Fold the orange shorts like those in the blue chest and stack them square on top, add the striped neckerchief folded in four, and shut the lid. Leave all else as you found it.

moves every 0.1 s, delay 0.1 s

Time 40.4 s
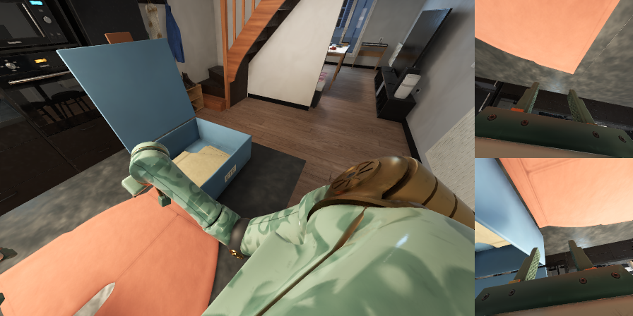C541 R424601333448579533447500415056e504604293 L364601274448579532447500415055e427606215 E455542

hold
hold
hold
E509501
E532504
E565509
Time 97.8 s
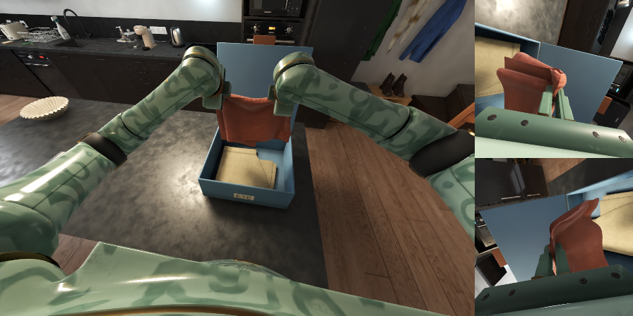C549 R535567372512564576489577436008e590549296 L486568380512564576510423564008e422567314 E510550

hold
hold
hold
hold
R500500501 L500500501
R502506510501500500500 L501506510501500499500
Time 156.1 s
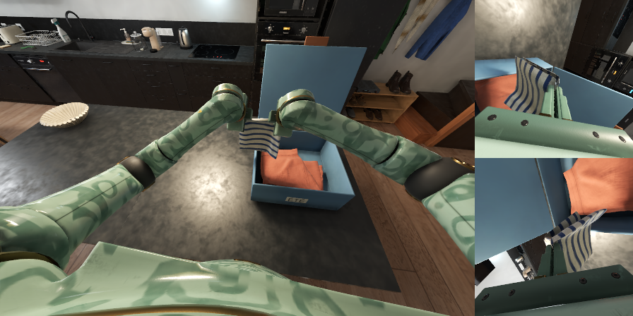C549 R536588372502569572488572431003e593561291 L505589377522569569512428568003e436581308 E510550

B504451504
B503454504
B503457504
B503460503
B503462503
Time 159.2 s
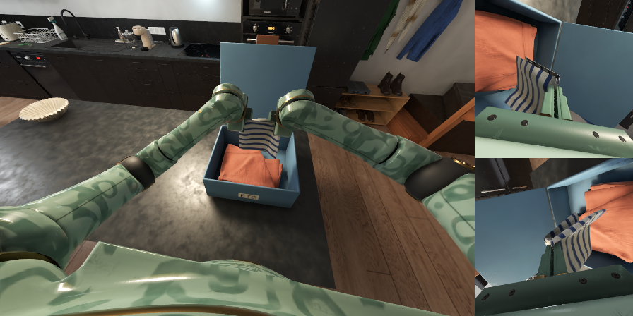C549 R536588372502569572488572431003e594561291 L505589377522569569512428568003e436581308 E510550

hold
R498507510502500500500 L498507510502500500500
R496515521504500499500 L496514521504500499500
R494519527505500499500 L494518526505500499500
R493519527505499499500 L494518527505499499500
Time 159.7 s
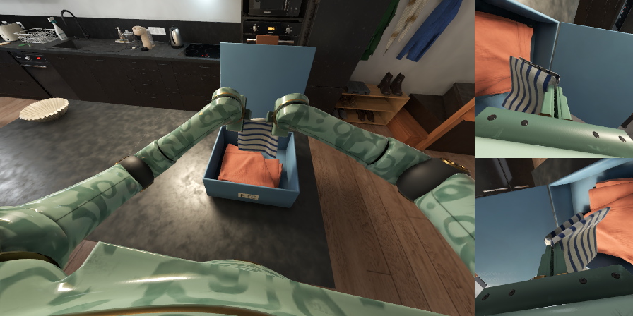C549 R535592378502567575489574434003e591562292 L504593383523567571511426566003e435581308 E510550

R494518525505499499500 L494518525505499499500
R495518525505499499500 L495517525505500499500
R495518525505499499500 L495517525505500499500
R495518525505499499500 L494518526505500499500
R496519524506500500500 L496519524505500499500
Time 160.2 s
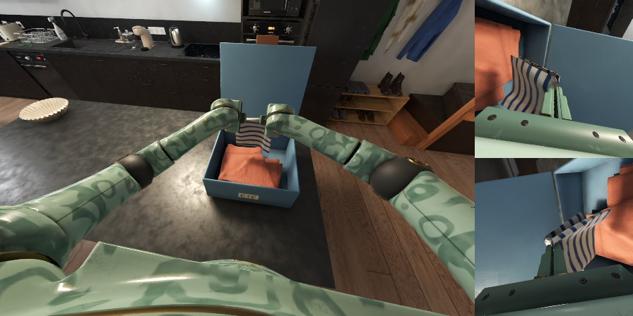C549 R532601391502560580491580440003e581565294 L502602396523560577510420560003e434581308 E510550

R498520521506500500500 L498518521505500499500
R499520519505500499500 L500518519505500499500
R499519519505500499500 L500518519506500499500
R499519520505500499500 L499519520506500499500
R499519519505500499500 L499519519505500499500
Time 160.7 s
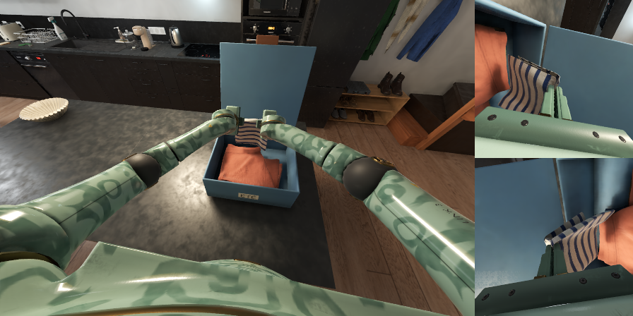C549 R531612403503553585491585448003e568567296 L501613408523553582509415552003e439580309 E510550

R499516512 L499515512503500499500
R500513505 L500512505
R500511501 L501511501
R500510500 L501511500
R499508495 L499508495
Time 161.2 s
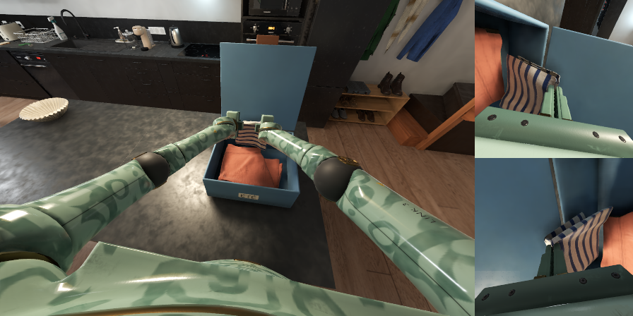C549 R531620408503550587492587451003e549567296 L500621412524550583508413549003e445580309 E510550

R498506489 L498506489
R499505485 L498505486
R499503484 L499504485
R498503485 L498503486
R497503487499499500500 L497502487499500500500
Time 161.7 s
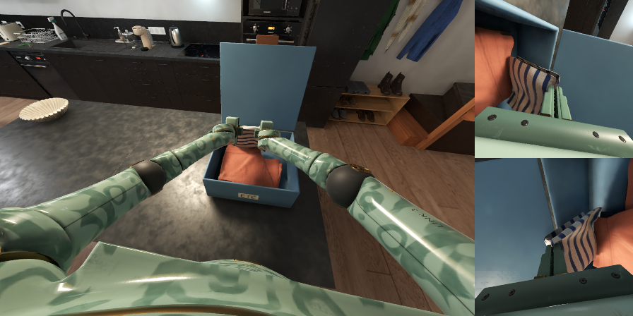C549 R530623402504550587492587451003e560572294 L500624407524550584508413549003e441584306 E510550

R497503488e514502498 L497502488
R498502488499500501500 L499502487499500500500
R499501488 L498502487499500500500
R499502487499500500500 L498502487498500500500
R498502487499500500500 L498502487
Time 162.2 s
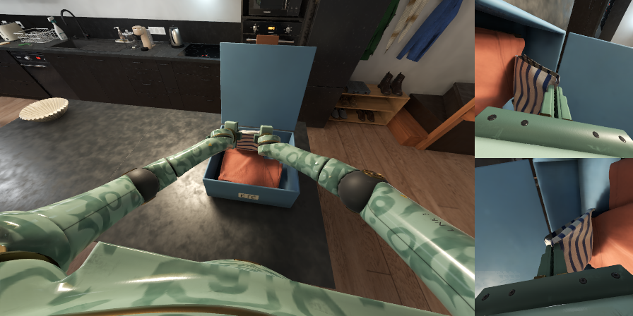C549 R529624395503551586492586449003e568574292 L498625400524551582508414551003e437588303 E510550

R498502488498500500500 L498502488
R498501492
L500499497
hold
L500500500
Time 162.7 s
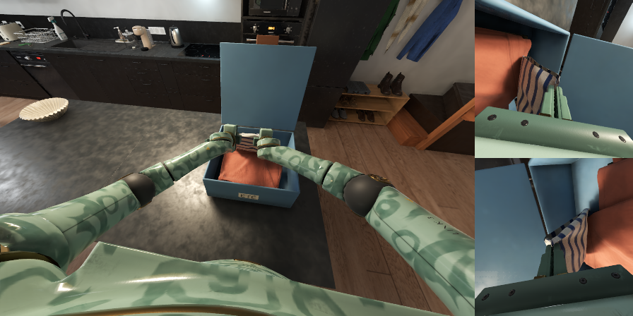C549 R528625391503553585492585447003e571576291 L498626396524552582508415552003e434590300 E510550

hold
hold
hold
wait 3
R499503494498500501500 L499503494497500501500
R498507489495500501500 L498507489494500501500
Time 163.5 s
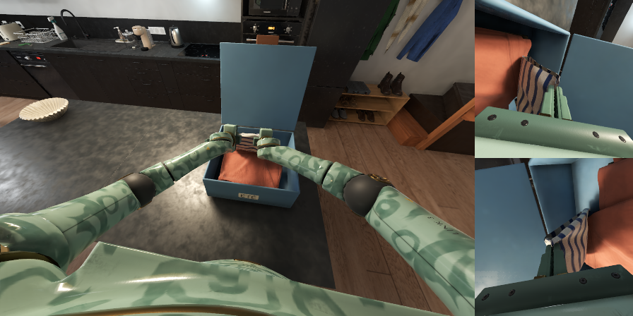C549 R528625391503553585492585447003e571576291 L498626396524553582508415552003e434590301 E510550

R498509487493500501500 L498509486493500501500
R498508487493500501500 L498509486493500501500
R498509487494500501500 L497509487493500501500
R498509487494500501500 L497508488494500501500
R498509487493500501500 L497508488494500502500
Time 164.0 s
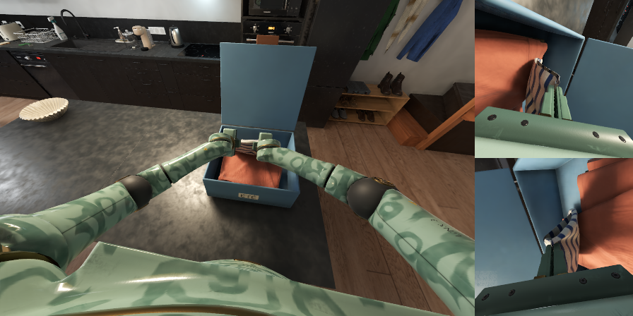C549 R527630385501562578490578438003e573577290 L497631389523563575510422562003e432591299 E510550

R498508487493500501500 L498508487493500502500
R497508487493500501500 L498509486493500501500
R497509487493500501500 L497509487493500501500
R498509487493500501500 L497509488493500501500
R498509488493500501500 L498509489493500501500
